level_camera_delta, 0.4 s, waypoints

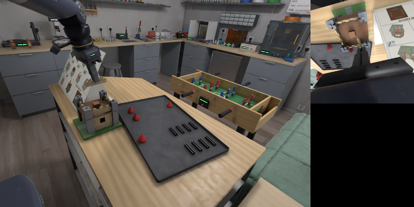R -217 238 586, 16 98 14, -69 0 72, 3. Base. Camera 429, 3 50 87, 100 -6 0

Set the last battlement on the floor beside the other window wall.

R471537502500511501497 B501500500
